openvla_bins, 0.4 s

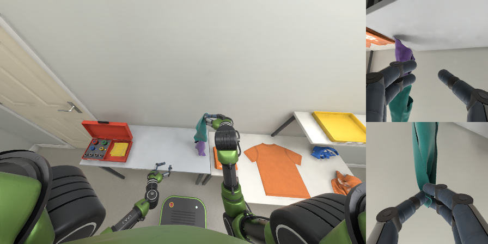R 141 -29 673, -38 -33 86, -90 35 -26, 0, tips 0 -5 146, 12 3 147, -12 3 147. L -114 304 843, 48 -29 83, -83 -45 33, 32, tips 0 25 145, 12 -24 146, -12 -24 146. Base. Camera 1036, 0 -59 -81

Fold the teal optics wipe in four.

117 135 135 122 130 115 0 128 128 128 128 128 128 128 128 128 128 130 128 128 127 126 66 128 128 128 128 128 128 128 128 128 128 128 128
